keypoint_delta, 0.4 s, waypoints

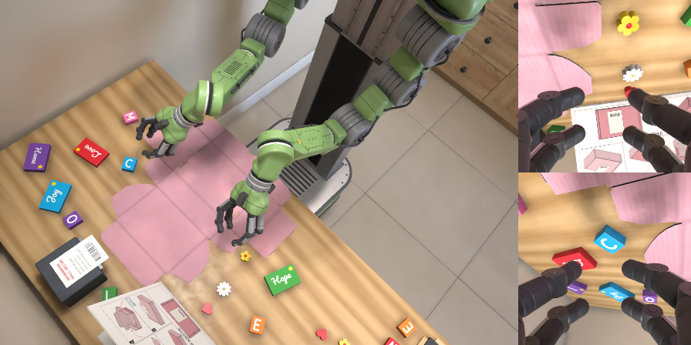R -168 1018 579, -62 78 -8, 42 24 -88, 33, tips 18 -26 147, 18 22 147, -18 22 147, -18 -22 147. L 65 1017 339, -30 80 -52, 70 -19 -69, 35, tips 18 26 147, 18 -25 147, -18 -25 147, -18 25 147. Base. Camera 1140, 11 89 45, 99 -13 0

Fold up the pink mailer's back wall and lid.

R500511499503502495498499505t500504500i500497499m500497499r500503499 L499514504499500501506500494t500497500i500501500m500501500r500499500 B500500500
